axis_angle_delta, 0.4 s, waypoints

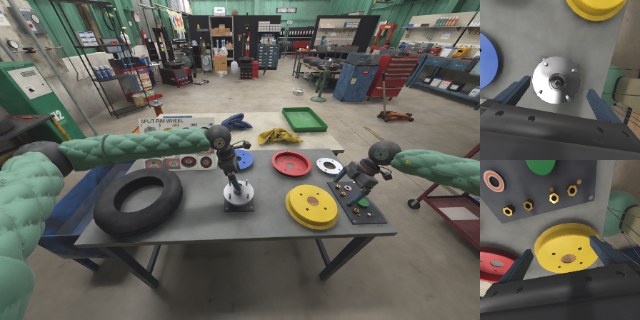R 575 -471 890, 0 31 -95, -100 1 0, 110. L 629 -19 937, 0 -31 -95, -100 1 0, 110. Base. Camera 147 -7 1427, 77 -3 -63, -5 -100 0

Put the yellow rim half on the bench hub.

right position: -0.3 -0.4 0.0
left position: -2.4 -8.3 -0.7
base: 0.0 0.0 0.0
